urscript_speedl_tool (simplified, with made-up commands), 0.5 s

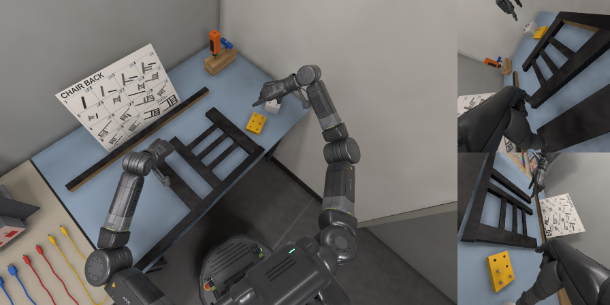R 216 758 600, -5 97 25, -98 -1 -18, 70, tips 15 -12 123, 15 103 125, 6 44 74, -10 40 67, -21 39 60. L -213 839 369, -24 95 19, -62 0 -79, 46, tips 15 -5 125, 15 -88 125, 6 -43 75, -10 -40 66, -21 -39 60. Base. Camera 930, 6 90 43, 100 -7 0

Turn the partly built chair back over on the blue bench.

right: speedl(in_tool([0.000, -0.001, 0.000, 0.00, 0.00, 0.00]), a=5)
right: rq_move(69)
right: set_thumb([0.000, 0.000, 0.000])
right: set_index([0.000, 0.000, 0.000])
right: set_middle([0.000, 0.000, 0.000])
right: set_ring([0.000, 0.000, 0.000])
right: set_little([0.000, 0.000, 0.000])
left: speedl(in_tool([-0.054, -0.163, 0.071, 0.05, -0.05, 0.17]), a=5)
left: rq_move(134)
left: set_thumb([0.000, 0.000, 0.000])
left: set_index([0.000, 0.000, 0.000])
left: set_middle([0.000, 0.000, 0.000])
left: set_ring([0.000, 0.000, 0.000])
left: set_little([0.000, 0.000, 0.000])
set_base([0.000, 0.000, 0.000])
